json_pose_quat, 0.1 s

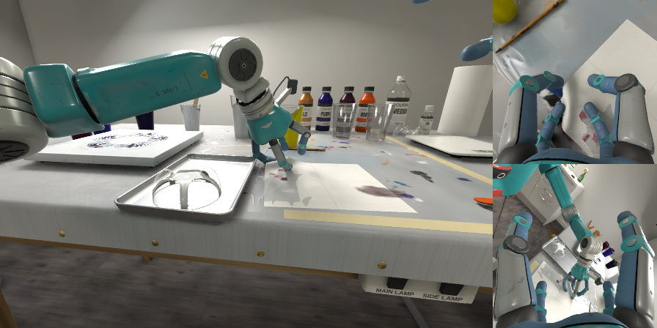R 442 -167 1010, -18 97 -17, 98 19 1, 126, tips 0 -73 123, 72 0 123, 0 72 123, -72 0 123. L 617 -8 773, 45 -42 -79, -9 -90 43, 45, tips 0 31 121, 28 0 121, 0 -28 121, -27 0 121. Camera 172 13 901, 94 13 -32, 14 -99 0
{"right": {"position": [0.442, -0.167, 1.010], "rotation": [0.495, -0.485, -0.591, -0.413], "gripper": 0.126, "thumb": [0.000, -0.073, 0.123], "index": [0.072, 0.000, 0.123], "middle": [0.000, 0.072, 0.123], "ring": [-0.072, 0.000, 0.123]}, "left": {"position": [0.617, -0.008, 0.773], "rotation": [0.223, 0.945, 0.010, 0.238], "gripper": 0.045, "thumb": [0.000, 0.031, 0.121], "index": [0.028, 0.000, 0.121], "middle": [0.000, -0.028, 0.121], "ring": [-0.027, 0.000, 0.121]}}

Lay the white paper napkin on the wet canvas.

{"right": {"position": [0.441, -0.167, 1.010]}, "left": {"position": [0.616, -0.007, 0.772], "rotation": [0.224, 0.945, 0.010, 0.239], "gripper": 0.011, "thumb": [0.000, 0.015, 0.116], "index": [0.007, 0.000, 0.113], "middle": [0.000, -0.007, 0.113], "ring": [-0.006, 0.000, 0.113]}}
